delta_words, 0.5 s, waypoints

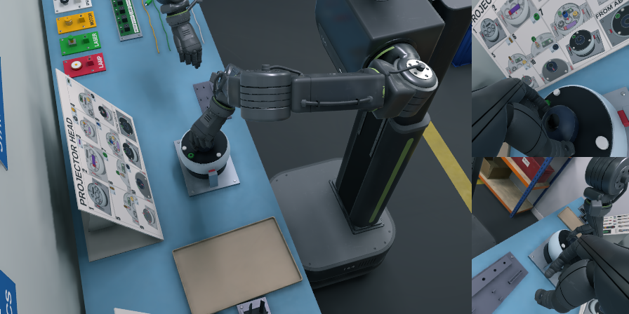R -118 1034 1002, 0 100 0, 46 0 -89, 9, tips 12 24 104, 12 55 106, 5 37 62, -8 34 55, -18 33 50. L -85 1095 773, 1 100 0, 78 -1 62, 30, tips 16 -10 105, 11 -68 105, 5 -37 59, -9 -34 53, -18 -33 48. Base. Camera 1202, 0 83 55, 100 0 0

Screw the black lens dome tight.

R left 1 down 1 away 1 close 1t500500500i500500500m500500500r500500499l500500500 L down 1 cw 8 close 16t491481496i504522496m500500495r500500496l500499497 B500500499
